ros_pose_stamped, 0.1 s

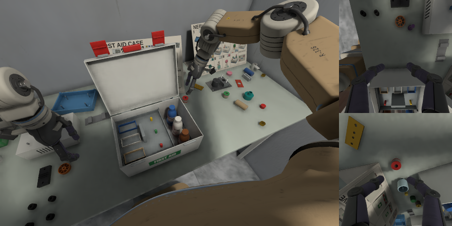R 534 -314 97, 10 24 -97, -91 42 1, 52, tips 0 -34 145, 0 34 146. L 357 177 173, 0 0 -100, 100 0 0, 49, tips 0 33 146, 0 -32 146. Base. Camera 89 -29 565, 56 -23 -80, -38 -92 0
right_pose: {position: {x: 0.5343, y: -0.3143, z: 0.0971}, orientation: {x: -0.535, y: 0.835, z: 0.073, w: 0.106}}
right_gripper: {position: 0.0516}
right_thumb: {thumb_x: 0.0000, thumb_y: -0.0342, thumb_z: 0.1455}
right_index: {index_x: 0.0000, index_y: 0.0340, index_z: 0.1464}
left_pose: {position: {x: 0.3572, y: 0.1774, z: 0.1727}, orientation: {x: 0.706, y: 0.709, z: 0.001, w: 0.001}}
left_gripper: {position: 0.0491}
left_thumb: {thumb_x: 0.0000, thumb_y: 0.0332, thumb_z: 0.1457}
left_index: {index_x: 0.0000, index_y: -0.0325, index_z: 0.1461}
base: {forward: 0.0000, left: 0.0000, turn_left: 0.000}

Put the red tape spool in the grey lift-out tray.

right_pose: {position: {x: 0.5349, y: -0.3145, z: 0.0702}, orientation: {x: -0.536, y: 0.834, z: 0.070, w: 0.109}}
right_gripper: {position: 0.0515}
right_thumb: {thumb_x: 0.0000, thumb_y: -0.0346, thumb_z: 0.1454}
right_index: {index_x: 0.0000, index_y: 0.0340, index_z: 0.1463}
left_gripper: {position: 0.0489}
left_thumb: {thumb_x: 0.0000, thumb_y: 0.0330, thumb_z: 0.1457}
left_index: {index_x: 0.0000, index_y: -0.0327, index_z: 0.1461}
base: {forward: 0.0000, left: -0.0001, turn_left: 0.000}
